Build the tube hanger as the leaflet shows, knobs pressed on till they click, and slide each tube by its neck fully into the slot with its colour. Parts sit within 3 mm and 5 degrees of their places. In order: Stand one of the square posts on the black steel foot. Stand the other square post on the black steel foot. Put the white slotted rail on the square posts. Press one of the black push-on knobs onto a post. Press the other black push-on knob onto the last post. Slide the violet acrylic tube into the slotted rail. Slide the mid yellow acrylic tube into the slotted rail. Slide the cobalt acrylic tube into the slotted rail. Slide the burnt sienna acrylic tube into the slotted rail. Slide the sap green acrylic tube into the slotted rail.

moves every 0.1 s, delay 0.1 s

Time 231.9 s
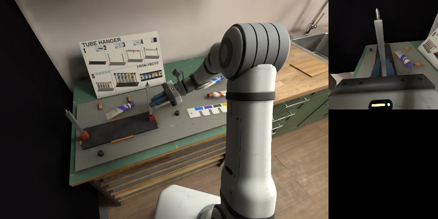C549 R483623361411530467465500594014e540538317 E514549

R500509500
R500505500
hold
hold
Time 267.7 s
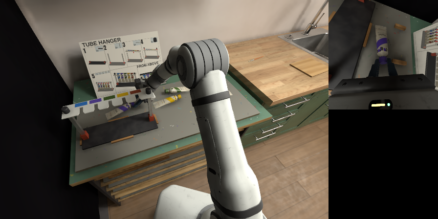C549 R457650385435574486449471581022e520548324 E514549

R498469502500499502500
R496459504499497505500
R493449507499496508500
R491439506500495510500
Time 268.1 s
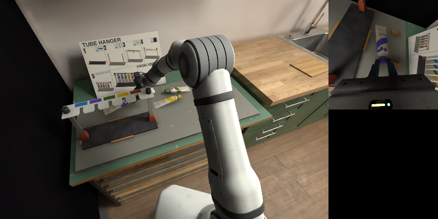C549 R456636386432572484448469580022e522545321 E514549

R489432499501495511500
R489430489502495510500
R490435476505494507500
R491441464509493504500
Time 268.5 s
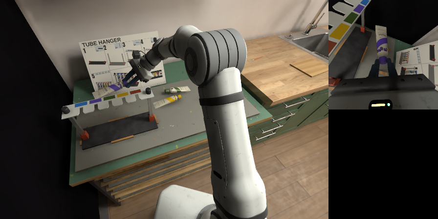C549 R452610385425563480448461576022e524537312 E514549

R493451452513490500500
R496463443516487495500
R499477437520484489500
R500489437525482485500
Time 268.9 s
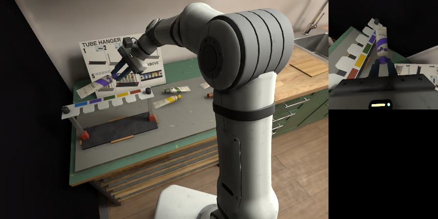C549 R450592365429568482436449558022e527524290 E514549

R500498442528481483500
R497505451530482483500
R494511462531483483500
R492515470532483484500
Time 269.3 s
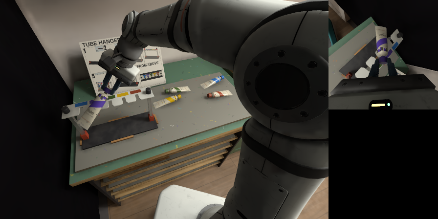C549 R449592343450587499414451517022e532517269 E514549

R490517477532483485500
R489517483532483487500
R488515488532482489500
R486513493530481491500
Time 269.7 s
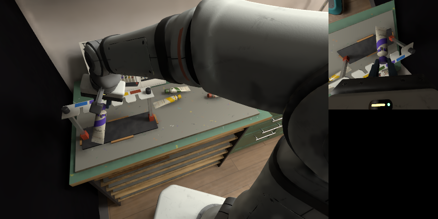C549 R445599334465589530407471477022e534516261 E514549

R486510495526481493500
R488507497522482494500
R491504497517486495500
R493503498511490497500
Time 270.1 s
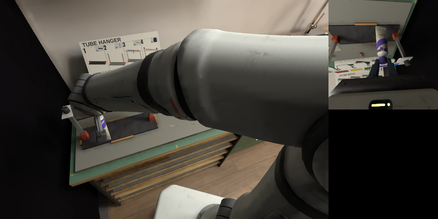C549 R441603332463579549414491450022e534516260 E514549

R495502499506494498500
R499501500503497499500
hold
hold
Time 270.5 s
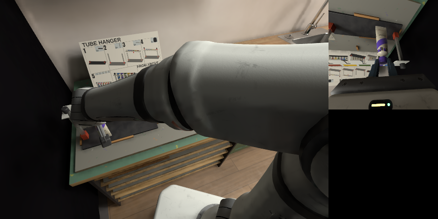C549 R438604332460574554420500440022e533516259 E514549

hold
R498499508500499499500
R497499516499499499500
R495500520499499499500
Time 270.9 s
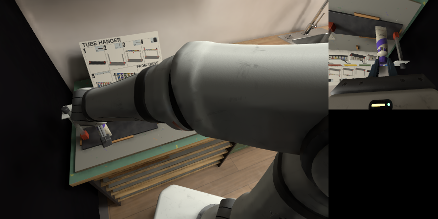C549 R438603334460575553420501440022e531516261 E514549

R495500519
R495500516
R496500514
R497500509
